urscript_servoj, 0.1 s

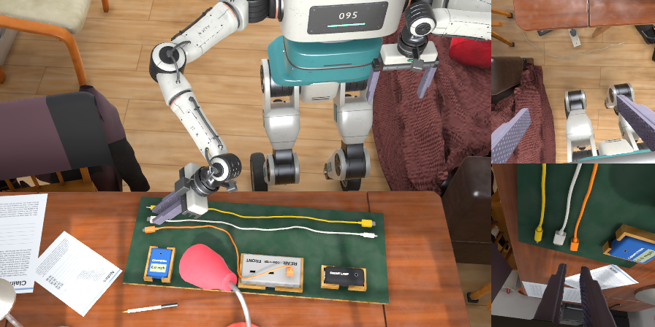R joints 91 51 -109 81 54 -94 -57, 526 -531 840, 3 -70 -71, 100 3 2, 21. L joints 105 38 -78 128 -67 99 -87, 300 120 986, 0 0 -100, 0 -100 0, 128. Torso joints 296. Base. Camera 1251 -366 2113, -56 5 -83, 9 100 0
servoj([1.5859, 0.8947, -1.9043, 1.4127, 0.9503, -1.6475, -1.0007]) # right
rq_move(214) # right
servoj([1.8336, 0.6599, -1.3619, 2.2293, -1.1757, 1.7269, -1.5181]) # left
rq_move(0) # left
set_torso([0.296])
set_base([0.000, 0.000, 0.0000])

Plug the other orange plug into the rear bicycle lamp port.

servoj([1.5545, 0.8906, -1.9402, 1.3713, 0.9387, -1.5818, -1.0011]) # right
set_base([0.000, 0.000, -0.0004])
